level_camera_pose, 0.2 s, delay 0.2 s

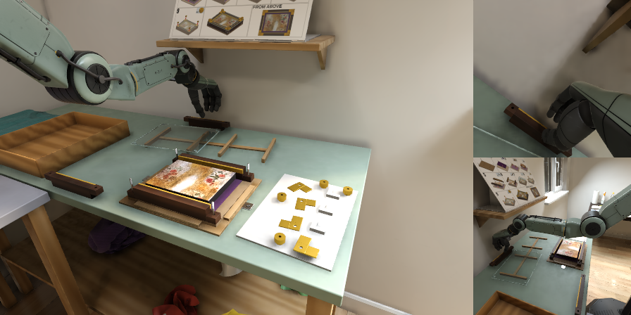R -131 339 1049, 9 98 18, 43 -20 88, 26, tips 19 34 149, 27 78 150, 5 79 150, -16 79 145. Base. Camera 411, -2 46 89, 100 3 0
R467585512509598518543480588026t500500500i500500500m500500500r500500500 B500500500

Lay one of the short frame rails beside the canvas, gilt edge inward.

R468586513509598519544479587026m500499500
